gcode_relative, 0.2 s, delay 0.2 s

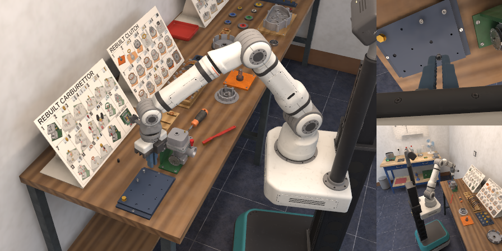R 568 244 969, 0 1 -100, -53 -85 -1, 8. Base. Camera 287 1340 2119, 11 -75 -66, -99 -14 0

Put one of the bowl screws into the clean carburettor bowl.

G91 G1 X-32.5 Y-25.2 Z20.8 A0.0 B0.0 C0.0 S5.8
